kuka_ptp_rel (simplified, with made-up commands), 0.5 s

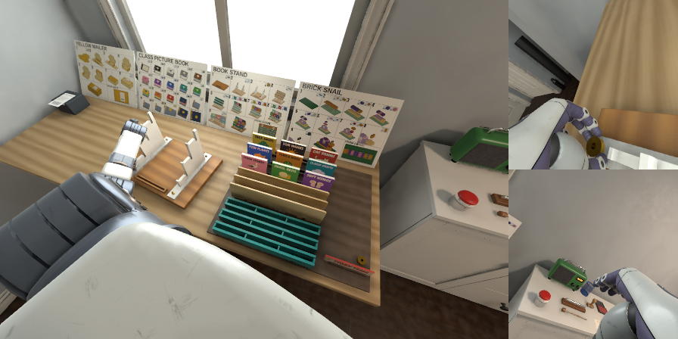R joints -28 64 30 130 36 -43 37, 503 -405 377, 53 0 -85, 85 0 53, 96, tips 15 -12 123, 21 106 124, 4 106 125, -13 107 122, -28 104 102. L joints 4 46 29 46 0 -84 99, 227 796 51, 0 0 -100, 79 -61 0, 23, tips 16 -28 124, 23 -65 124, 6 -66 124, -10 -41 65, -21 -39 58. Torso joints 807. Base. Head 37 52. Camera 112 45 751, 49 36 -79, 60 -80 0

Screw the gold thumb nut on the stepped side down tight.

R: PTP_REL {A1 0.45, A2 0.35, A3 -0.51, A4 -0.10, A5 -0.20, A6 -0.14, A7 0.39}
L: PTP_REL {A1 -28.96, A2 0.50, A3 5.43, A4 17.72, A5 24.32, A6 32.86, A7 -42.77}
L: GRIP(4.9)
L: SET_thumb({thumb_x -0.6, thumb_y -6.6, thumb_z -1.9})
L: SET_index({index_x -0.1, index_y 3.1, index_z -0.6})
L: SET_middle({middle_x 0.5, middle_y 3.5, middle_z -1.0})
L: SET_ring({ring_x 0.1, ring_y 0.0, ring_z -4.0})
L: SET_little({little_x 0.3, little_y 0.1, little_z -3.8})
